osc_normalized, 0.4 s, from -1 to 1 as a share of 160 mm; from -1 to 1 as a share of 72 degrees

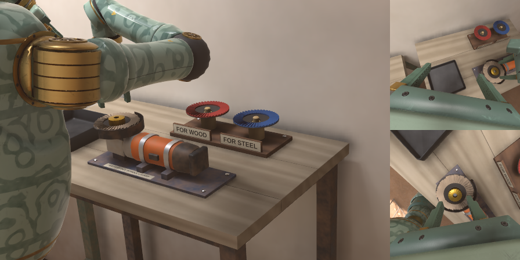R 445 35 159, -1 0 -100, 89 -46 -1, 54. L 492 241 269, 54 -29 -79, -54 -84 -6, 110. Base. Camera -576 -980 645, 74 56 -38, 58 -81 -7

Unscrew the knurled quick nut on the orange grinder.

[0.002, 0.004, -0.102, 0.000, 0.000, 0.000, 0.02, 0.000, 0.000, 0.000, 0.000, 0.000, 0.000, -1.00, 0.000, 0.000, 0.000]
